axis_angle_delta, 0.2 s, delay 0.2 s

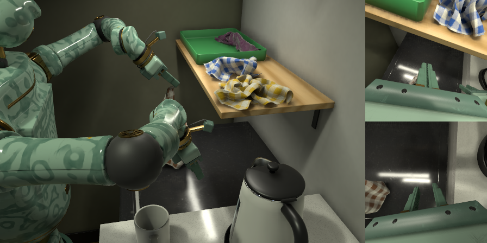R 528 -88 126, 37 7 -92, 21 -98 0, 32. L 516 157 305, 70 6 -71, 9 -100 0, 2. Base. Camera 348 -768 679, 18 86 -48, 98 -21 -1

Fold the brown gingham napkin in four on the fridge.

right position: 0.0 0.0 0.0
left position: 2.2 1.8 -4.9; rotation: 0.10 -0.74 0.67 5.4
base: 0.0 0.0 0.0
